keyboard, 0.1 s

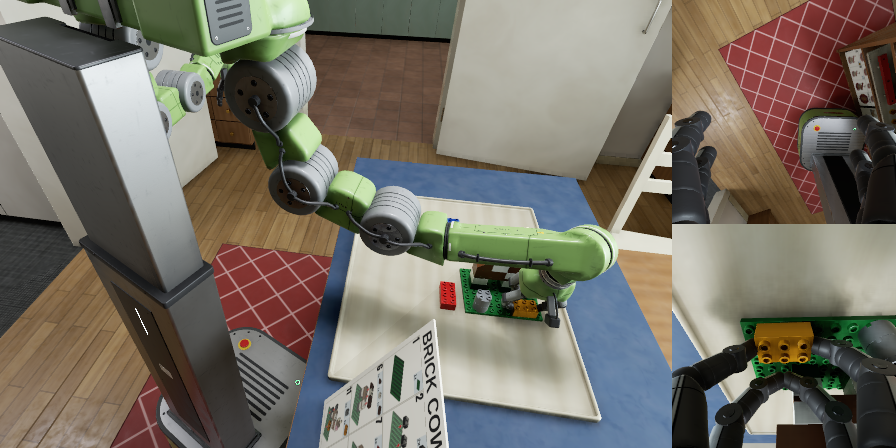R 408 678 559, 6 92 39, -99 1 13, 40, tips 18 -27 145, 18 29 146, -18 4 146, -18 -5 146. L -312 583 1280, 0 100 0, 81 0 -58, 126, tips 18 74 147, 18 -74 147, -18 -74 147, -18 74 147. Base. Camera 1580, 1 65 76, 100 -1 0

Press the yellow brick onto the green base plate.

R> x15
